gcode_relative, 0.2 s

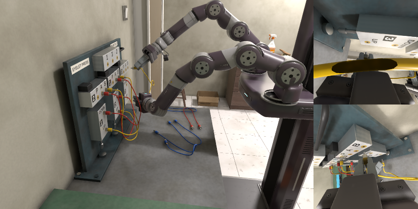R 686 -67 302, 64 49 -59, -1 -76 -65, 12. L 687 -8 141, 64 -75 -13, 0 -18 98, 12. Base. Camera 429 1015 592, 13 -90 -42, -99 -14 0

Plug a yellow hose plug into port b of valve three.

T1 G91 G1 X14.5 Y-1.3 Z1.0 A0.0 B0.0 C0.0 S0.0
T2 G91 G1 X12.5 Y2.3 Z-0.3 A0.1 B-0.5 C1.5 S0.0
